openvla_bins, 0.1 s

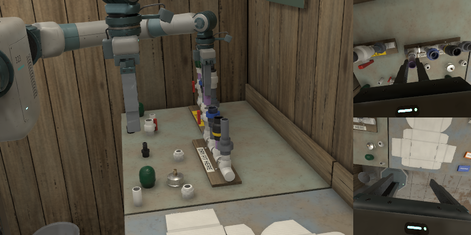R -91 -9 843, 6 93 36, 11 35 -93, 128. L 114 -100 1520, 6 93 36, 14 35 -93, 25. Base. Camera 682, -6 -93 -36

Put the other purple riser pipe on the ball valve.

128 128 128 128 128 128 255 128 128 128 128 128 128 0 128 128 128
